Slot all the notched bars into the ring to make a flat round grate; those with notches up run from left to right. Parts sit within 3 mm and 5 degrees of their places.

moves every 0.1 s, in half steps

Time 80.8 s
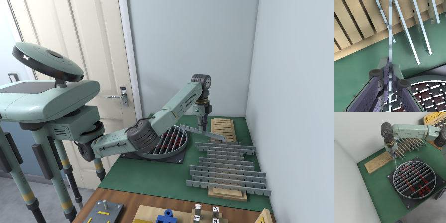C525 R534623454501600499435500424004e473592395

R380500522500548503500
R380500522503548503500
R377500522503548503500
R377502522500550503500e463488469
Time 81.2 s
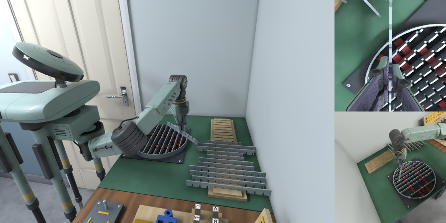C525 R509624459501600500413501452004e462587385

R380500522500548503500e471492476
R383500521500548503500e481502479
R388500521502548501500e483498486
R395502519502548501500e489500491
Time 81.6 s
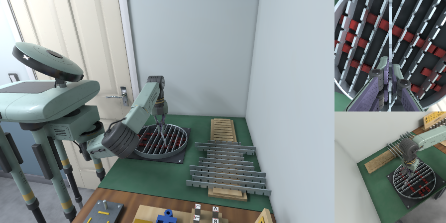C525 R483624464501600500401501486004e457586381

R413500516500548503500e494498495
R429502513500548503500e501502498
R453508510500538503500e498498499
R471512507502528501500
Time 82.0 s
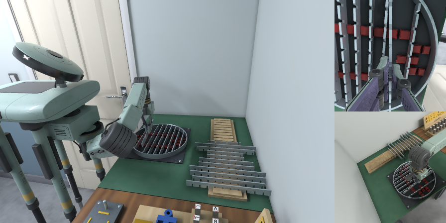C525 R468625467501600499402501519004e456585381

R487506503502514501500
R496500502
hold
hold
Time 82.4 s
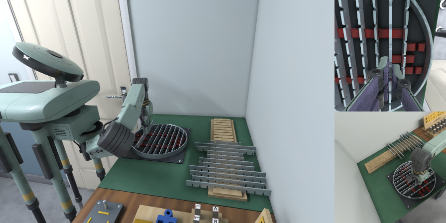C525 R467626468500600500403500525004e455584380

R498508499
R498518499501500498500
R498524499e508518494
R500524500e518526497
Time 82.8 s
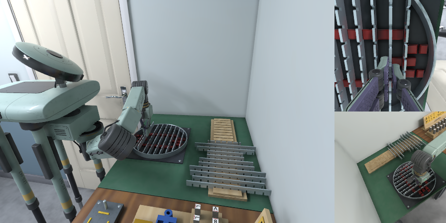C525 R466630467501600500403500525004e455586379

R500524500e521530500
R500522500e518526500
R500518500e513518500
R500516500500500500510
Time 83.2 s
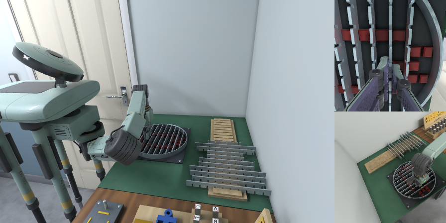C525 R466634467501600500403500525004e459592379

R500510500500500500506
hold
hold
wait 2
R500478500500496500500
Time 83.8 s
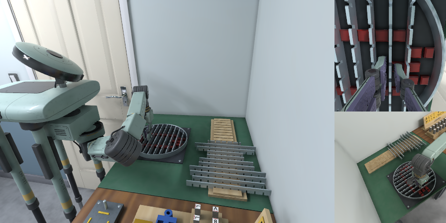C525 R466635467501600500403500525012e459592379

R504456498500488500500
R529448493500474500500
R558454486499460502503
R588472480499452502503e516516506
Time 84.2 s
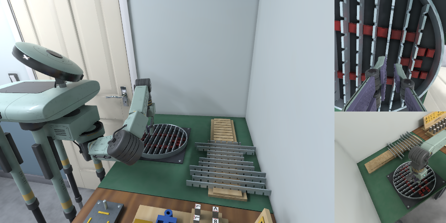C525 R473626466500600501400500507012e462594381

R606490474500452500503e507512501
R614500470500452500503e503504500
R617502470498450499503e503494505
R617502470500450497503e508494512
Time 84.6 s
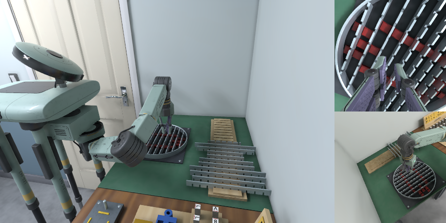C525 R496624459499600501404499471015e463595381

R617502470500450497500e523510519
R617504470500452497500e523502525
R618504471500452497500e524496531
R615500472500452497500
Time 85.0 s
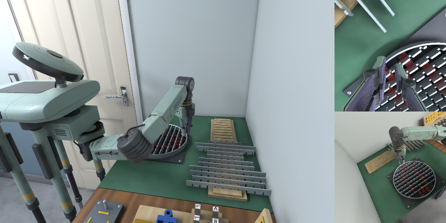C525 R520625453499600501421499439015e468595386

R617502470500450497500
R608504474500452497500
R599502476498452496500
R585502480498450496500
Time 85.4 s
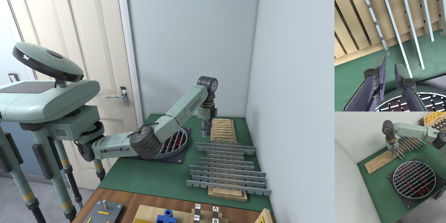C525 R544625446499600501448500415015e477598397

R567504483500454497500
R547504487500462497500
R532506493498472496500
R517506499498486496500
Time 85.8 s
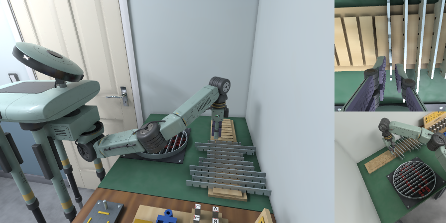C525 R554626444499600500474500403015e481599404

hold
R501500498
R501500498500500500500
R500500500
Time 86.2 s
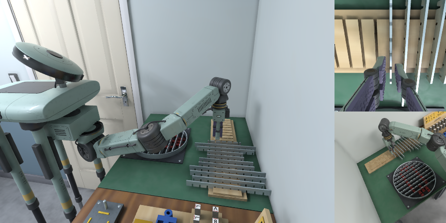C525 R555626443500600500476500403015e481599404

R503500500
R517502496
R531508492
R536518491500498500500
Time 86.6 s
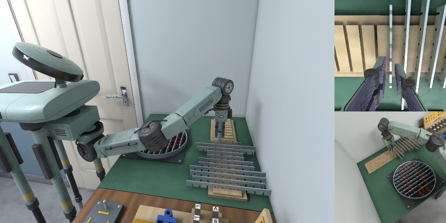C525 R558627443500600500476500403015e483599407

R532526490
R519528495
R506524500
R500516500
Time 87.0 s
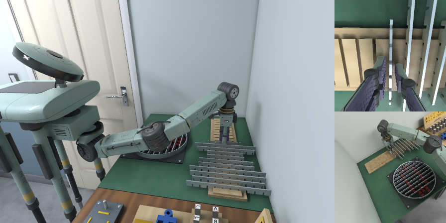C525 R563632441500600500477500403015e485602409

hold
R500502500
hold
R500502500500500500485
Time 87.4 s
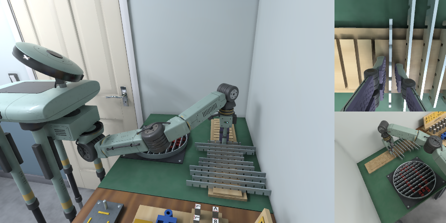C525 R563633441500600500477500403015e484602408

hold
hold
hold
hold
